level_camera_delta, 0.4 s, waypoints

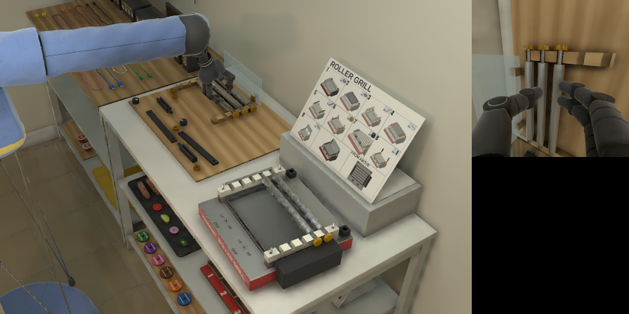R -49 1198 1881, 34 91 22, -78 41 -48, 26, tips 0 -25 176, 15 24 178, -15 24 178. Base. Camera 2160, 0 63 78, 100 0 0

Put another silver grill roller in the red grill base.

R459509563500500500499t500499500i500500500m500500500 B500500499
